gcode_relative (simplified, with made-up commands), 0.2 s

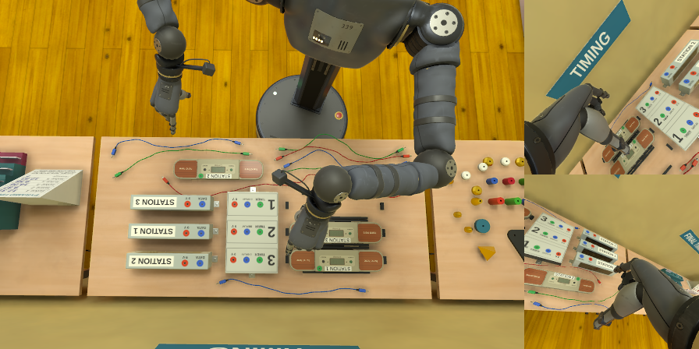R 433 -339 371, -1 0 -100, 100 0 -1, 72, tips 15 -12 123, 15 106 124, 6 44 74, -10 40 66, -21 39 60. L 634 80 453, -1 0 -100, -100 0 1, 72, tips 15 12 123, 15 -106 124, 6 -44 74, -10 -40 66, -21 -39 60. Base. Camera 650 -7 1261, -14 -5 -99, -35 94 0

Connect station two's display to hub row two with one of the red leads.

T1 G91 G1 X0.8 Y0.8 Z-0.8 A0.0 B0.0 C0.0 S71.5
T2 G91 G1 X-0.1 Y1.3 Z0.0 A0.0 B0.0 C0.0 S71.5
M100 (base) 0.6 0.0 -0.1
